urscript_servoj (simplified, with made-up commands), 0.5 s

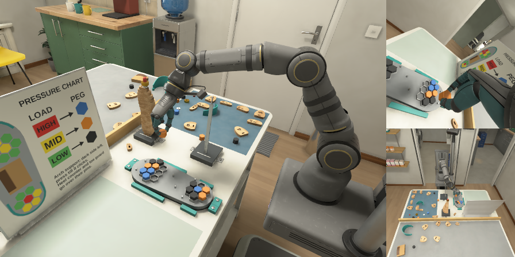R joints -2 29 10 76 32 60 -74, 542 174 160, -1 0 -100, 33 94 0, 9, tips 13 24 104, 13 53 105, 6 38 53. Torso joints 514. Base. Camera 203 664 596, 35 -74 -58, -88 -47 7
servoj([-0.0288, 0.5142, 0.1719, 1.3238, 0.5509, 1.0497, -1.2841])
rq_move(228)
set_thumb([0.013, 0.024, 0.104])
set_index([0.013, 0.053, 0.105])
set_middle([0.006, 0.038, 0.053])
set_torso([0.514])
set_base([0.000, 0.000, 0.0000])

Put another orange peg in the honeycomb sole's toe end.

servoj([-0.1179, 0.7458, 0.2645, 1.2504, 0.5110, 1.0153, -1.5017])
rq_move(255)
set_thumb([0.014, 0.034, 0.102])
set_index([0.014, 0.044, 0.102])
